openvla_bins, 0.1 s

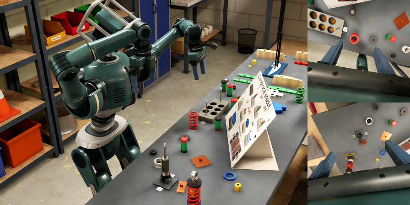R -37 -73 1462, 3 88 48, 54 -42 73, 110. L 220 -134 1823, 18 90 39, -48 43 -77, 68. Base. Camera 1067, -3 -88 -48

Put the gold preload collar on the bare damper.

128 128 128 128 128 128 255 130 122 145 126 119 118 157 128 128 128
